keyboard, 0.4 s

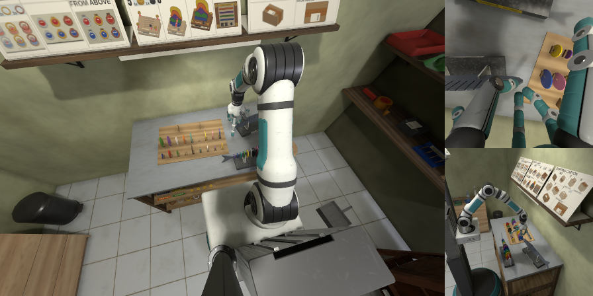R 83 720 626, 2 100 -1, -87 3 49, 13, tips 0 -15 147, 112 -36 129, 8 12 147, -8 11 146, -112 -36 130. Base. Head -14 59. Camera 897, 0 86 51, 100 0 0

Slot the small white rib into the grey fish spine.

> a68 f6 s42 q17 x1
